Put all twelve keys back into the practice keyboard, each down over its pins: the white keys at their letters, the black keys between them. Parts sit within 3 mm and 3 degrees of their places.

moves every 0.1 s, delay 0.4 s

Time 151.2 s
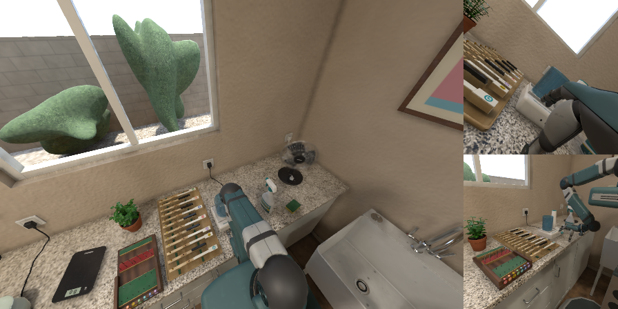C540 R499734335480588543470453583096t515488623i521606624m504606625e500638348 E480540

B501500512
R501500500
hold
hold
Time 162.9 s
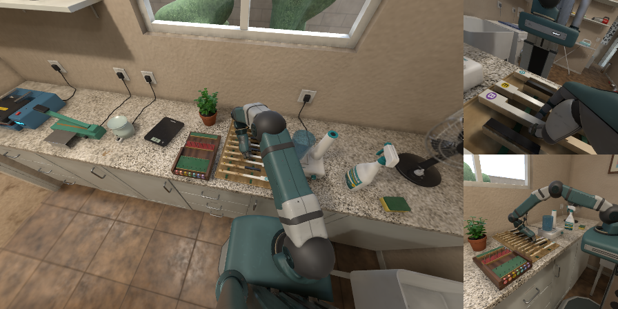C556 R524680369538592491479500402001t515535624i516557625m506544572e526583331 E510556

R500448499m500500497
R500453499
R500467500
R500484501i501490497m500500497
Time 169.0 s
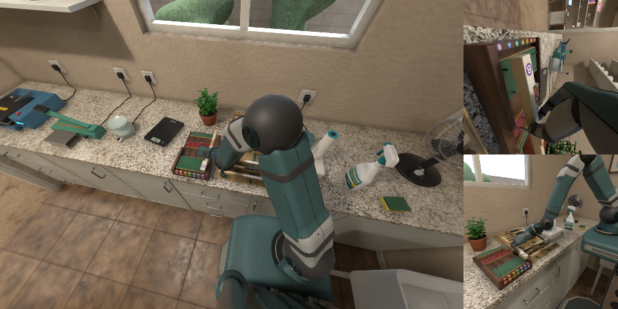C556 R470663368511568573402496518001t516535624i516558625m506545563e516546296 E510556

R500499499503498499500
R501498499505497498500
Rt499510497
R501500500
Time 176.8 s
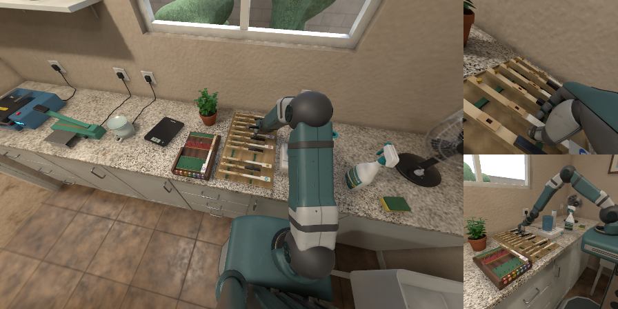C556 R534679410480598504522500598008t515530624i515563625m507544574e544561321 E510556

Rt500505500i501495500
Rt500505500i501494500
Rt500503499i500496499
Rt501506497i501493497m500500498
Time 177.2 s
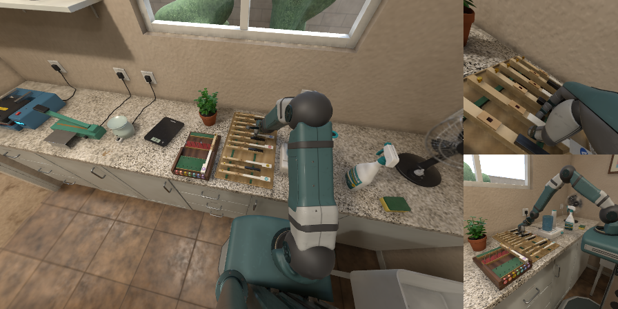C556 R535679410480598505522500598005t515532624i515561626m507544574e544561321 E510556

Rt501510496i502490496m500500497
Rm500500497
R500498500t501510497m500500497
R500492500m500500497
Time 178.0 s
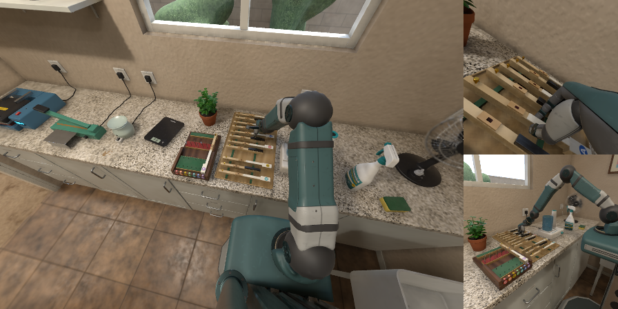C556 R535679410480598505522500598001t515535624i516558625m507544570e544561321 E510556

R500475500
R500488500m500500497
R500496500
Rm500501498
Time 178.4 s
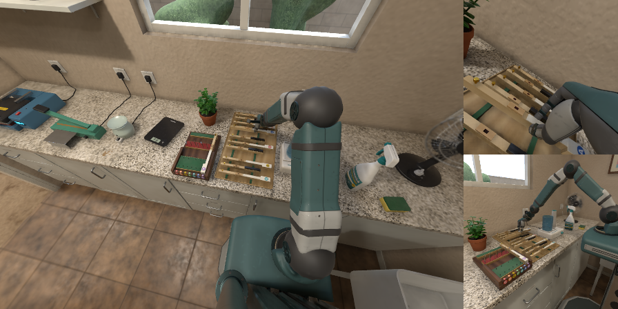C556 R535667410480598505522500598001t515535624i516558625m507544567e544555316 E510556

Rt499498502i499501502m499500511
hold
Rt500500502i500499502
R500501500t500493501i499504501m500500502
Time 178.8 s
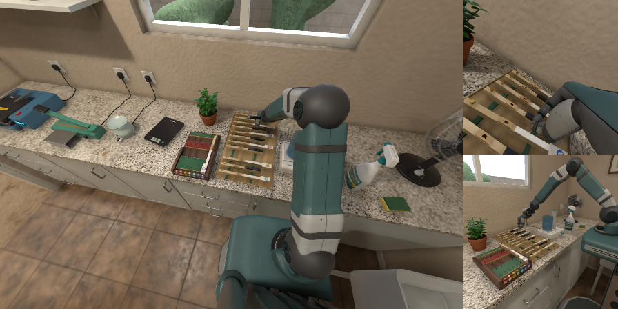C556 R535662410480598505522500598000t516541622i517552624m507544563e545552313 E510556

R499506501500498499500t500491500i499510500
R498511502499496497500
R497514502499495496500
R497514502499495496500
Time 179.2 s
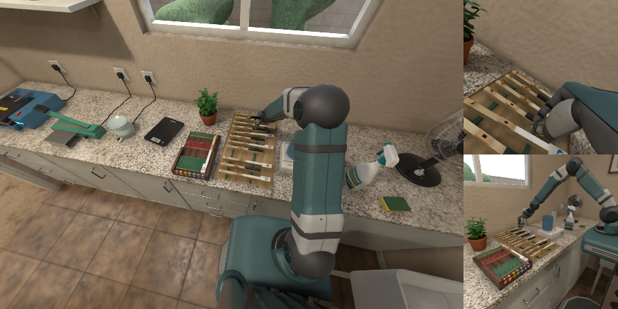C556 R535662410480598505522500598000t515539624i517553626m506544574e545552313 E510556

R498509501
R499503500500499499500
hold
hold
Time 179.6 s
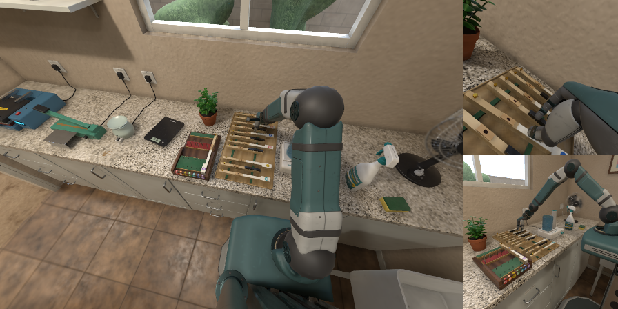C556 R534667410484599502517500599008t515530624i516562626m506544574e544554315 E510556

R500504501
R500509501
R501515500
R501519499
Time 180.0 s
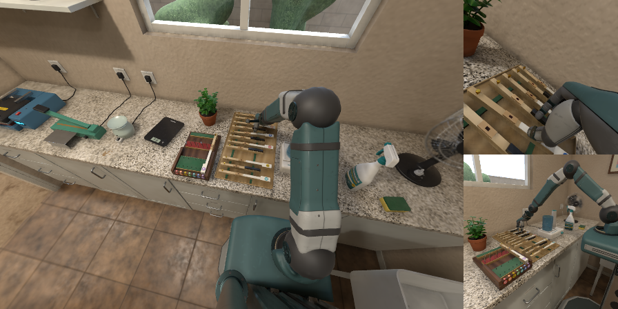C556 R533668410485599502515500599008t515530624i516563626m506544574e544556317 E510556

R500520499
R500517500
R500512500
R500507500
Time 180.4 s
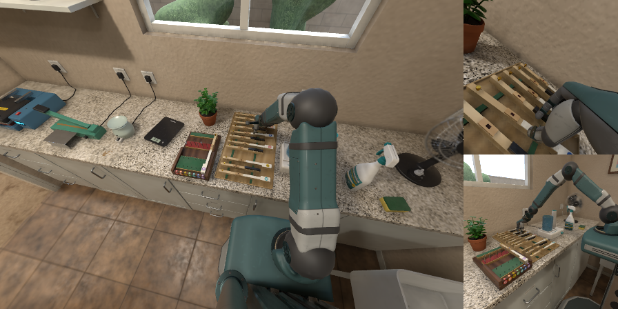C556 R534673411485599502515500599008t515530624i516563626m506544574e544558318 E510556

hold
hold
Rt500505500i500494500
hold
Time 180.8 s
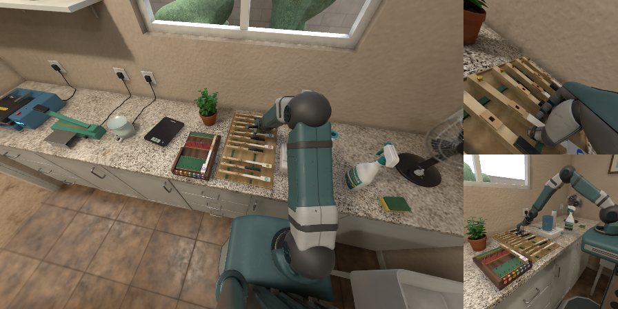C556 R534679410485599502515500599008t515530624i516563626m506544574e544562321 E510556

Rt500505500i500494500
Rt500502500
Rt500503499i501495498
Rt501507498i502491497m500500498
R500499500t501511497i502489496m500500497
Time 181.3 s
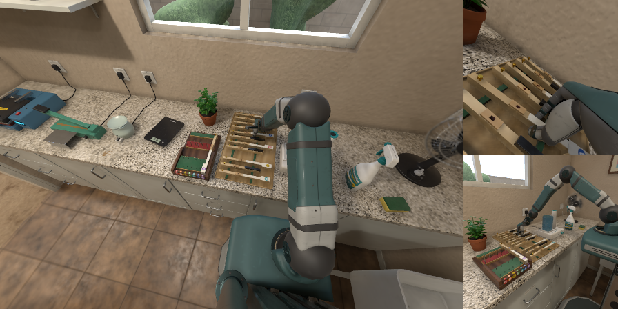C556 R533679411485599502515500599003t515533624i516559626m506543574e544562322 E510556

R500492500m500500497
R500483500t501512496m500500497
R500471499i501489496m500500497
R500463499m500500497
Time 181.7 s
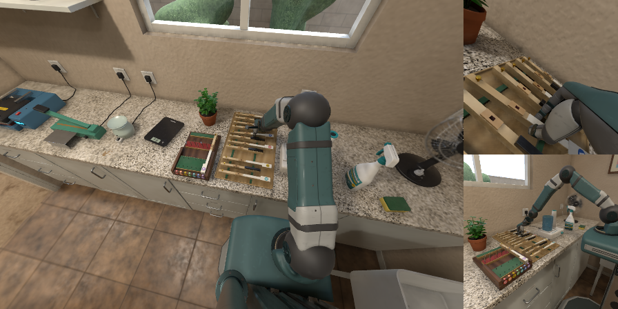C556 R533679411485599502515500599002t515533624i516557626m506543573e544562322 E510556

R500466500
R500476500t502510497m500500497
R500488501
R500495501
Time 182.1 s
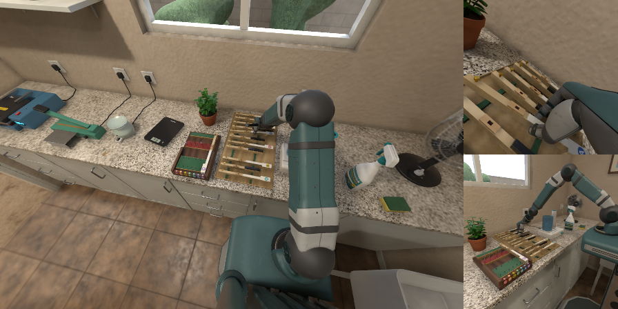C556 R534673410485599502515500599001t515534624i516557626m506544570e544558319 E510556

Rm500500497
hold
R500500498
R498500491t501511497m500501498
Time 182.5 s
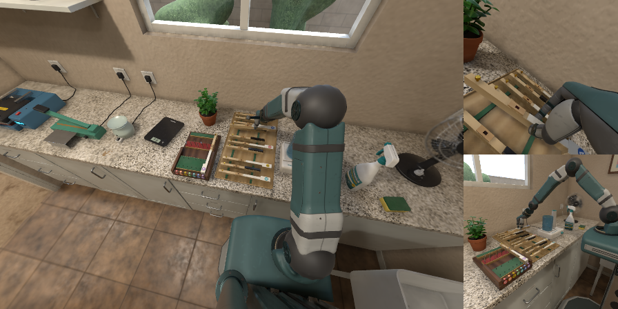C556 R534662410485599502515500599001t515534624i516557625m506544566e544553314 E510556

R495500481501501501500
R492500464501502503500
R490500449501502504500
R490500440501503505500
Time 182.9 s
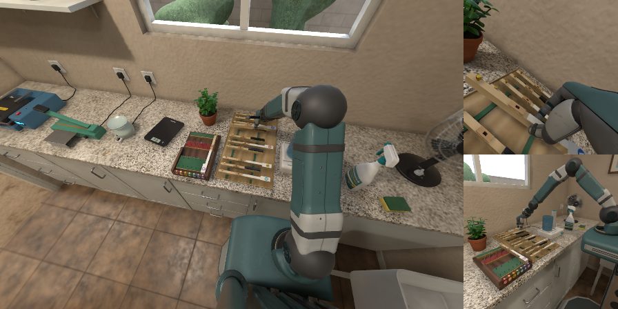C556 R534662410485599502515500599001t515534624i516557625m506544564e544553314 E510556

R490501437501503505500
R491508443500503504500
R494516452500502504500
R496526468
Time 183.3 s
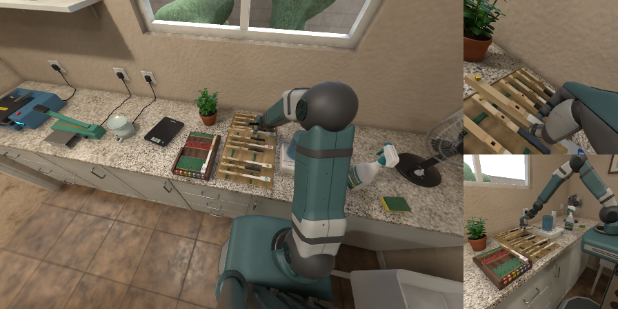C556 R531662397482598504517499599002t515534624i516557625m506545562e543546306 E510556

R497532483
R498530494499500501500
R499523498
R500515500
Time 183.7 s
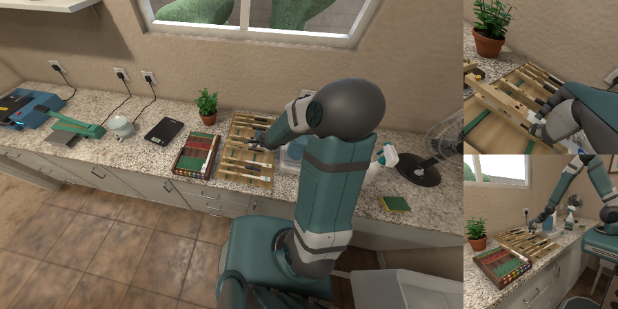C556 R527665374476597506521499598002t515534624i516557625m506545562e542540297 E510556

R501509500500500500500t501508498i501492498
Rt500503499i500497499
Rt500499500i500501500
R500500500t500497500i500503500
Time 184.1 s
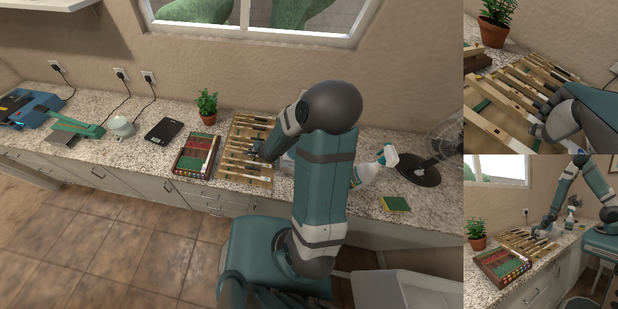C556 R527677369475597506521500598002t515534624i516557625m506545562e541545305 E510556

Rt500495500i499505500
hold
Rt500499500i499504500m500500502
Rm500497504
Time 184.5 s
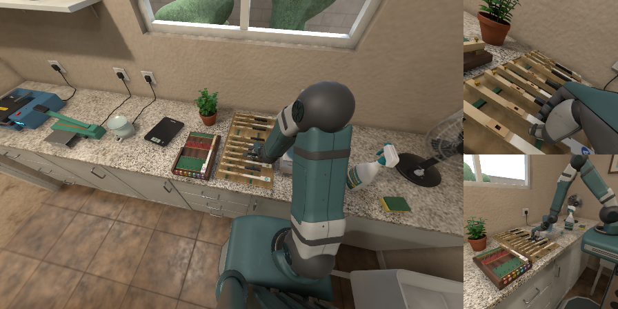C556 R527679369475597506521500598003t515533624i516558626m506545562e541547307 E510556

R500498500m500500506
R500491500m500498506
R500482500m500500507
R500472500499497497500
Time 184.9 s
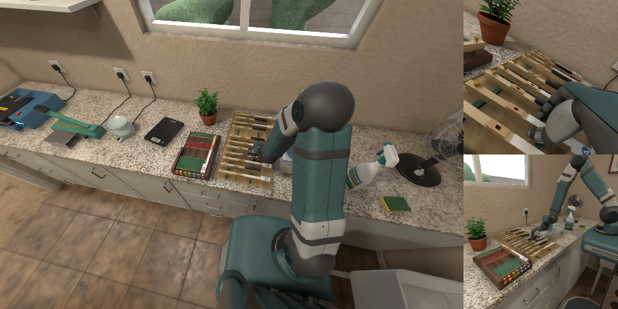C556 R527679369475597506521500598010t515529624i515563626m506545563e541547307 E510556

R499467500496492494500m500501504
R498473501493486489500
R497483502491479485500
R496492503489475483500
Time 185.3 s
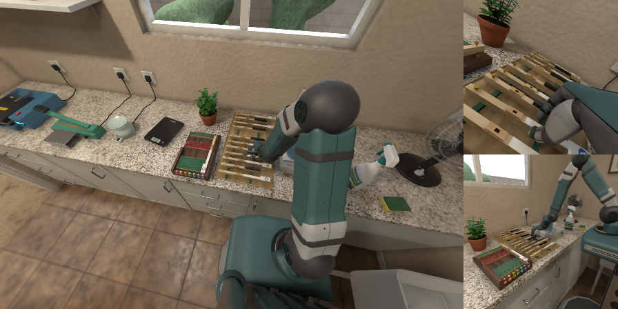C556 R527676369475597506521499598008t515530624i515564626m507543570e541545304 E510556

R496495503488472483500
R496497501487471484500
R496497501487470485500
R496498501487469487500
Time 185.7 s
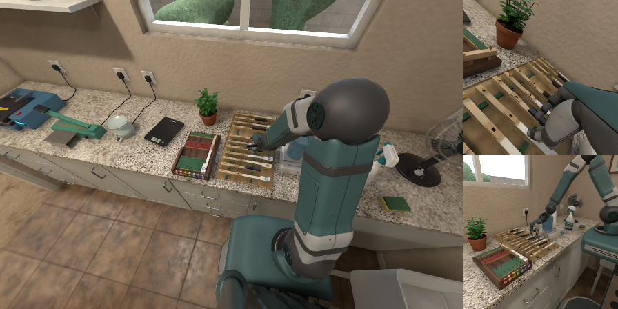C556 R527665369489599494503506600009t515530624i515564626m507543574e542539295 E510556

R496498501487468488500
R497498500487468489500
R497498500487468491500
R498498499487468492500
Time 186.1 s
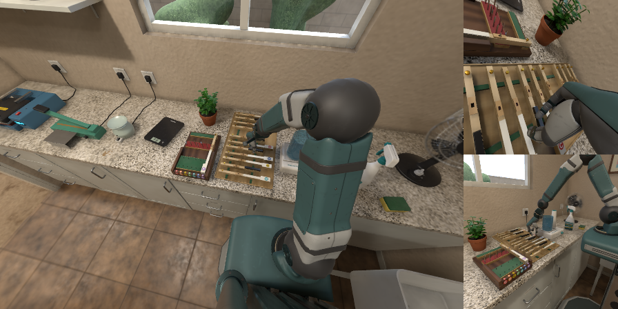C556 R526664369518596478467527590009t515530624i515564626m507543574e540540297 E510556

R498498499487467494500
R498498499486467495500
R498498499486468496500
R499498499486468498500
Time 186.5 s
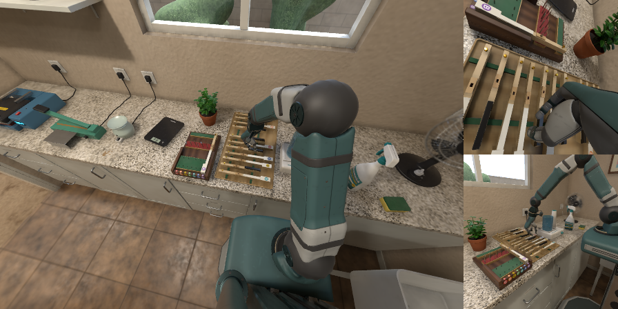C556 R526662369543587476437548561009t515530624i515564626m507543574e537544303 E510556

R499497499485468499500
R500497499484469501500
R500497499484469502500
R500497499484470504500
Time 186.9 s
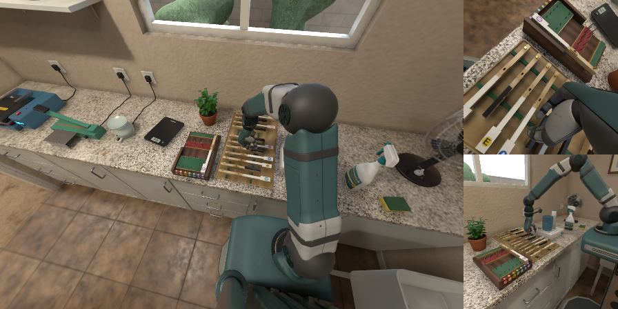C556 R526661369559579484423561516009t515530624i515564626m507543574e534549308 E510556

R500497499484470505500
R501497499483471507500
R501497499483472508500
R501496500483473509500
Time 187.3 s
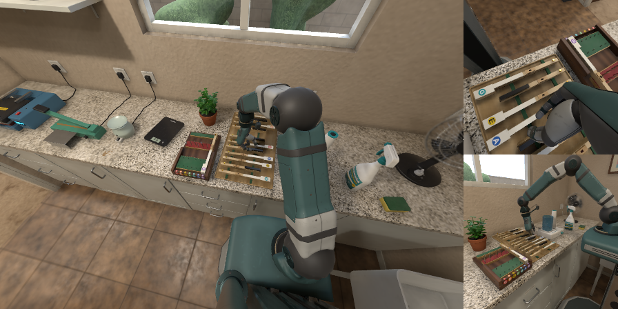C556 R526660369563577495426559468009t515530624i515564626m507543574e532554313 E510556

R500496500482474511500
R501498500482476512500
R501502501483478512500
R500511501486483510500
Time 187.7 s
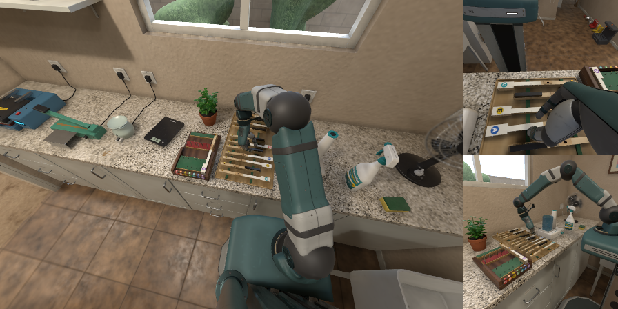C556 R526659369556583502444540428009t515530624i515564626m507543574e530560318 E510556

R500521500490488508500
R500525500495494504500
R500522500498498502500
R500513500
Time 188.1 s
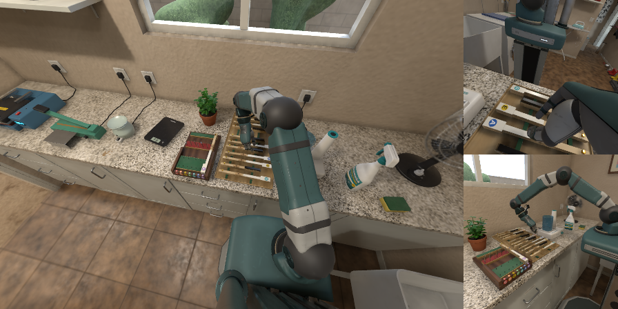C556 R526658369542591497469512406009t515530624i515564626m507543574e529567323 E510556

hold
hold
hold
R499504499
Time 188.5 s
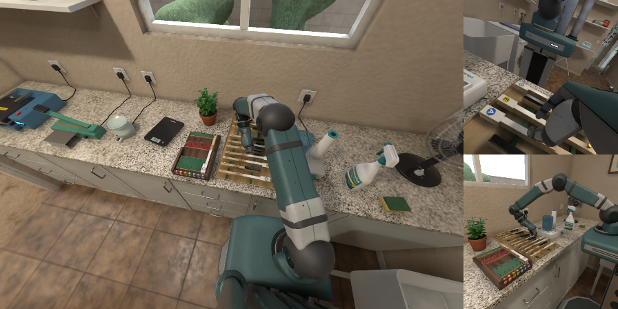C556 R526667369536593493480500402009t515530624i515564626m507543574e528574327 E510556

R499509499500499500500
R499516499500499501500
R500519499
R500520499
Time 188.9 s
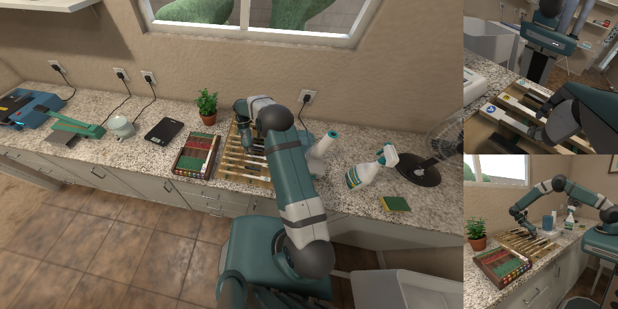C556 R526668369535593493480500402009t515530624i515564626m507543574e528575328 E510556

R500517500
R500512500
R500507500t500505500i501493500
hold
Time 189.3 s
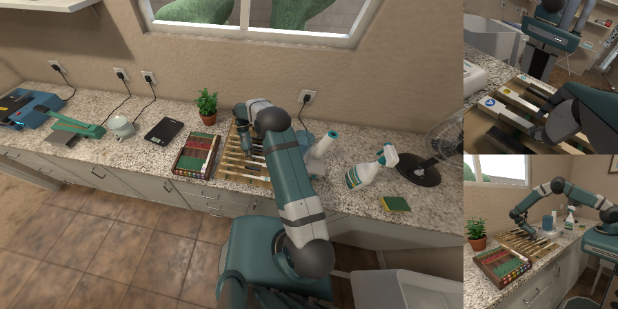C556 R526675369535593493481500402009t515530624i515564626m507543574e528578329 E510556

Rt500505500i501493500
Rt500505500i501494500
Rt500503499i501494498
Rt501507497i502491496m500500498
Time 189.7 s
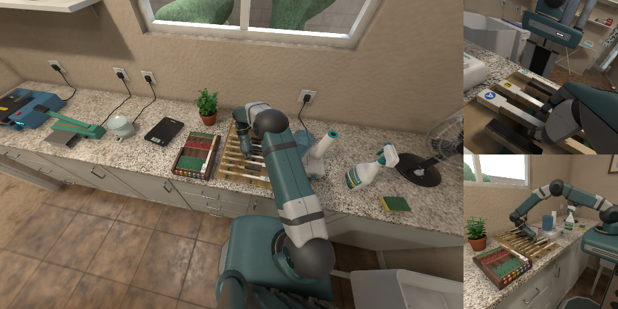C556 R526680369535593493481500402005t515532624i515561626m507543574e527581330 E510556

R500499500t501511496i502488495m500500497
R500490500i501490496m500500497
R500477500m500500497
R500459500m500500497
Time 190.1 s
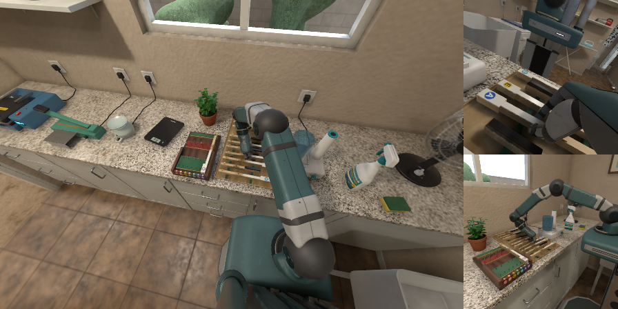C556 R526680369535593493481500402002t515533625i516557626m507543574e527581330 E510556

R501448499m500500497
R500453499
R500467500500500500500m500500497
R500484500
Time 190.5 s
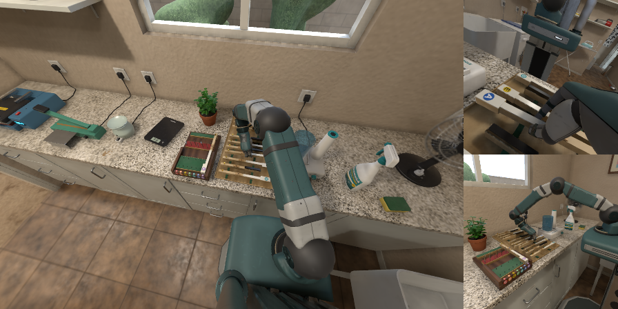C556 R526673369535593493481500402001t515534624i516557625m507544570e528578329 E510556

R500495500
Rm500500497
hold
R499500500
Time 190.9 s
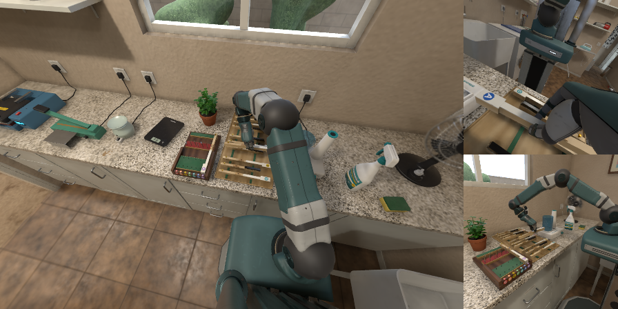C556 R526656369535594494481501402001t515534624i516557625m507544567e529569324 E510556

R495498500504501499500m500501498
R489496499509503497500
R479493497516507495500
R471491496522511494500
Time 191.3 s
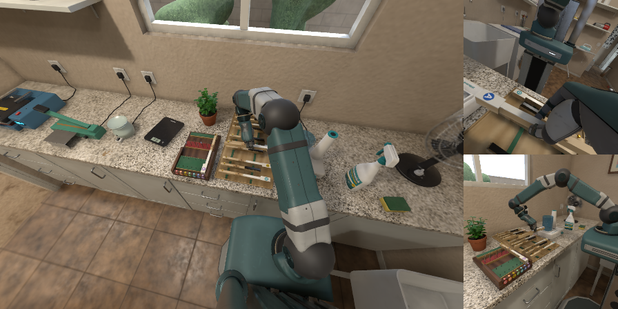C556 R526656369535594494481500402001t515534624i516557625m507544564e529568324 E510556

R466489495527514496500
R464489494528516499500
R464488493527518502500
R465488493526519505500
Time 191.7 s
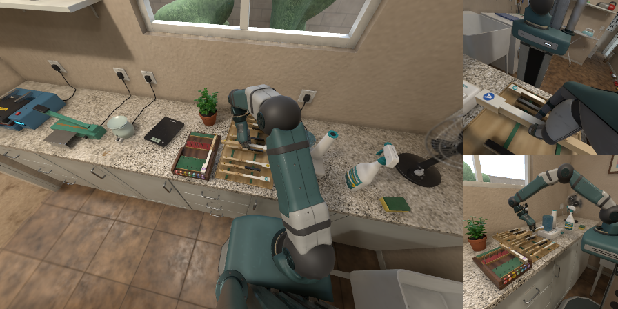C556 R519654369540592506475517405002t515534624i516557625m507545562e527563320 E510556

R465488492525519508500
R465488491524520511500
R464488489522520514500
R464488488520520517500
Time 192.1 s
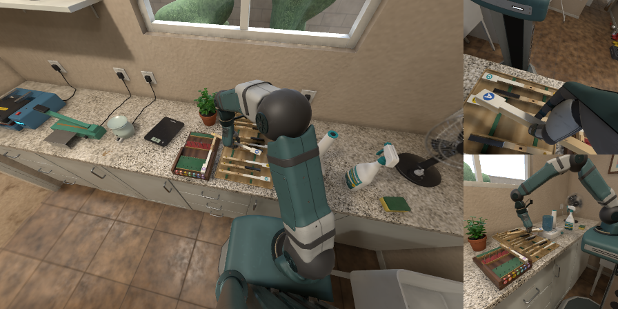C556 R504650367546584531455551427002t515534624i516557625m507545562e523550306 E510556

R463488486519520520500t502511497
R463488485517520523500
R463488483514519525500
R464488482512517527500
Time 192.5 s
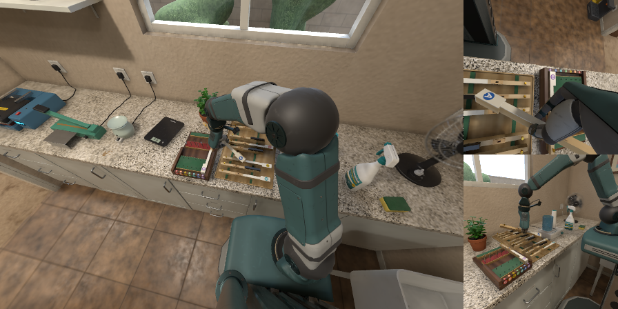C556 R489645363543578545429560463002t515534624i516557625m507545562e524540291 E510556

R466488481510515528500
R470489481507513527500
R477492485504509521500
R484495490502505515500
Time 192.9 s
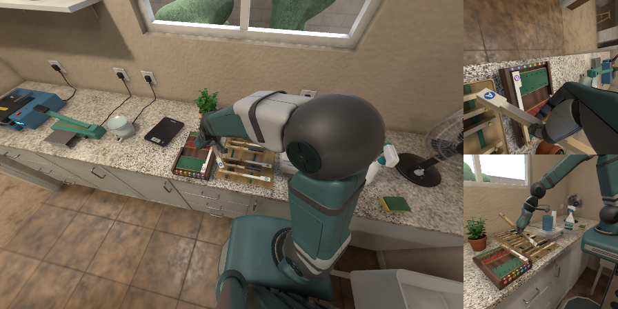C556 R474640358531580552407537498002t515534624i516557626m507545562e528534279 E510556

R491498495501502508500
hold
hold
hold
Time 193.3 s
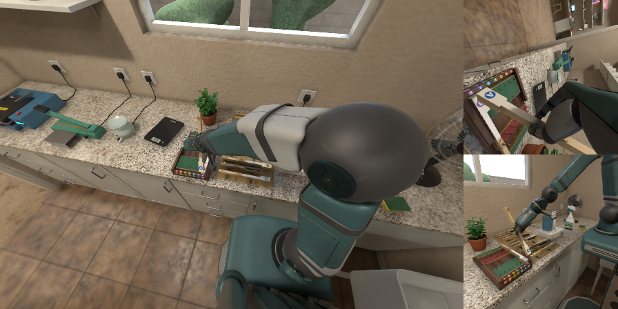C556 R463636352512582556401504516002t515534624i516557626m507545562e530532272 E510556

R500504500501499500500
R500510500502498500500
R500518503504498499500
R501523507505498499500
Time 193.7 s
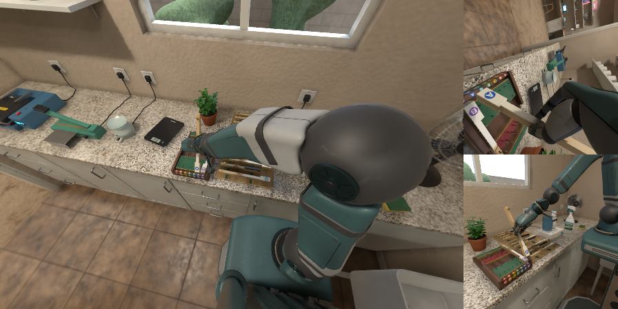C556 R461635351509582556401499517002t515534624i516557626m507545562e530531271 E510556

R502524514505499499500
R502522520506500499500
R503521523506500499500
R503522522506500499500
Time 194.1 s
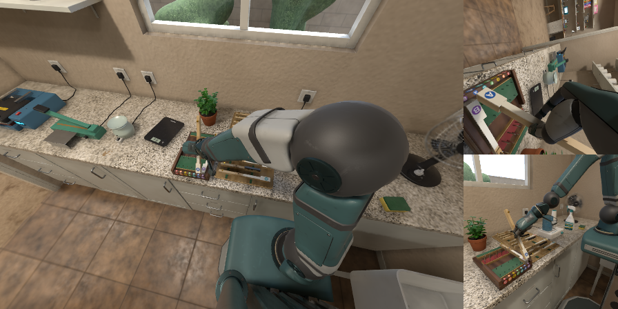C556 R461641352508580560401500515002t516534624i516557626m507545562e528532274 E510556

R503524521506500499500
R503525519506500500500
R503526516505500500500
R502525513504500500500
